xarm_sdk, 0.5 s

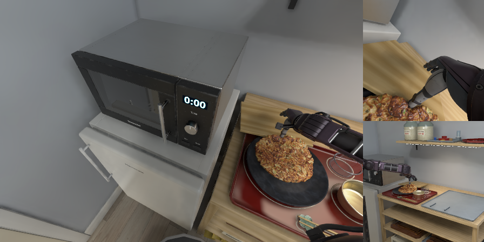R 468 -487 887, 22 -12 -97, 85 -46 25, 81, tips 13 -10 103, 18 89 104, 3 90 105, -11 89 102, -23 87 86. Base. Head -10 48. Camera 128 -17 1382, 65 -11 -75, -17 -98 0
arm.set_servo_cartesian([467.7, -486.6, 886.6, 165.8, 0.0, 61.5])
arm.set_gripper_position(850)
arm.move_thumb(12.8, -9.9, 103.4)
arm.move_index(18.0, 89.2, 104.2)
arm.move_middle(3.0, 89.8, 105.5)
arm.move_ring(-10.8, 89.4, 101.9)
arm.move_little(-23.4, 86.9, 86.3)
base.move(0.0, 0.0, 0.0)
head.move(-10.0, 48.5)

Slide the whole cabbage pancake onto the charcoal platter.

arm.set_servo_cartesian([449.2, -473.2, 904.4, 164.6, 0.0, 61.2])
arm.move_thumb(12.8, -11.7, 102.5)
arm.move_index(17.8, 88.3, 104.5)
arm.move_middle(3.1, 89.1, 105.3)
arm.move_ring(-10.8, 89.6, 101.9)
arm.move_little(-23.6, 88.3, 85.9)
